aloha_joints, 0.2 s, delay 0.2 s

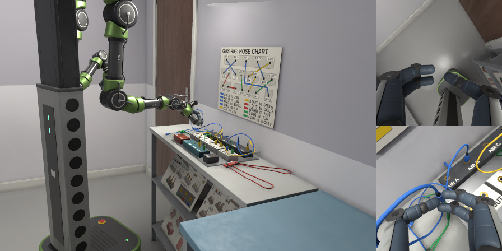R joints 6 -13 102 9 -19 121, 557 -326 941, 56 -51 -65, -80 -55 -25, 0, tips 0 -7 128, 12 13 132, -12 3 128. L joints 27 -14 140 29 -110 100, 359 341 1059, 11 31 -94, 48 -85 -23, 16, tips 0 17 130, 12 -16 131, -12 -16 131. Torso joints 744. Base. Camera -721 -1387 1334, 72 65 -24, 68 -73 3
[0.465, -0.241, 2.447, 0.498, -1.920, 1.746, 0.12, 0.000, 0.017, 0.130, 0.012, -0.016, 0.131, -0.012, -0.016, 0.131, 0.098, -0.220, 1.775, 0.159, -0.334, 2.107, 0.00, 0.000, -0.007, 0.128, 0.012, 0.013, 0.132, -0.012, 0.003, 0.128, 0.744, 0.000, 0.000, 0.000]

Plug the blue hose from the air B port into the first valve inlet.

[0.465, -0.241, 2.447, 0.498, -1.920, 1.746, 0.12, 0.000, 0.017, 0.130, 0.012, -0.016, 0.131, -0.012, -0.016, 0.131, 0.112, -0.234, 1.779, 0.127, -0.322, 2.140, 0.00, 0.000, -0.004, 0.126, 0.012, 0.005, 0.128, -0.012, 0.003, 0.129, 0.744, 0.000, 0.000, 0.000]
